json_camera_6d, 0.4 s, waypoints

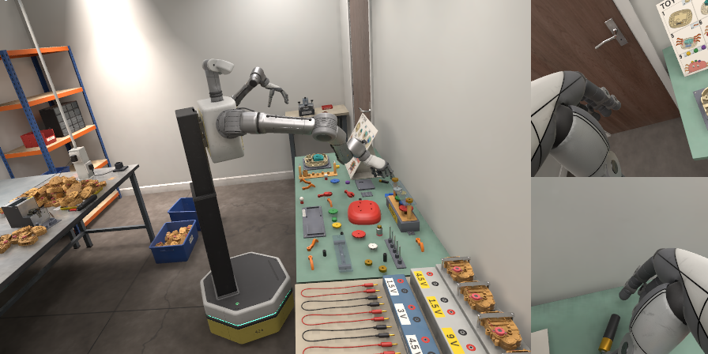R 617 -7 1774, 41 68 60, 71 17 -68, 46, tips 12 8 134, 16 94 135, 7 47 80, -11 43 71. L 83 -485 2240, 14 91 38, -95 23 -20, 104, tips 9 10 133, 25 -112 135, 7 -113 135, -11 -113 131. Base. Camera 807, -15 -91 -38
{"right": {"position": [0.617, -0.007, 1.774], "rotation": [0.571, -0.708, 0.416, 0.712, 0.174, -0.681], "gripper": 0.046, "thumb": [0.012, 0.008, 0.134], "index": [0.016, 0.094, 0.135], "middle": [0.007, 0.047, 0.080], "ring": [-0.011, 0.043, 0.071]}, "left": {"position": [0.083, -0.485, 2.240], "rotation": [0.273, 0.334, -0.902, -0.951, 0.234, -0.201], "gripper": 0.104, "thumb": [0.009, 0.010, 0.133], "index": [0.025, -0.112, 0.135], "middle": [0.007, -0.113, 0.135], "ring": [-0.011, -0.113, 0.131]}, "base": [0.000, 0.000, 0.000]}

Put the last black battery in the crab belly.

{"right": {"position": [0.621, 0.015, 1.782], "rotation": [0.570, -0.709, 0.415, 0.711, 0.174, -0.681], "gripper": 0.036, "thumb": [0.013, 0.015, 0.134], "index": [0.016, 0.084, 0.135], "middle": [0.007, 0.047, 0.080], "ring": [-0.011, 0.043, 0.071]}, "left": {"position": [0.084, -0.485, 2.240], "rotation": [0.273, 0.335, -0.902, -0.951, 0.233, -0.202], "gripper": 0.104, "thumb": [0.009, 0.010, 0.133], "index": [0.025, -0.112, 0.135], "middle": [0.007, -0.113, 0.135], "ring": [-0.011, -0.113, 0.131]}, "base": [0.000, 0.000, 0.000]}
